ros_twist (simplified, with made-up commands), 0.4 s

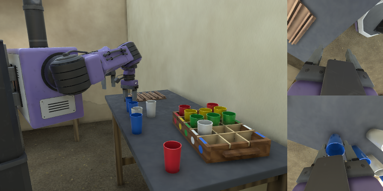R 530 124 70, 0 0 -100, 26 -96 0, 54. L 512 333 129, 0 0 -100, -96 -26 0, 74. Base. Camera -138 -830 384, 61 75 -24, 77 -63 -3

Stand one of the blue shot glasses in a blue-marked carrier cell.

right_twist: {linear: {x: 0.000, y: -0.032, z: 0.087}, angular: {x: 0.00, y: 0.00, z: 0.00}}
right_gripper: {position: 0.052}
left_twist: {linear: {x: 0.000, y: 0.000, z: 0.000}, angular: {x: 0.00, y: 0.00, z: 0.00}}
left_gripper: {position: 0.074}
cmd_vel: {linear: {x: 0.000, y: 0.000}, angular: {z: 0.000}}
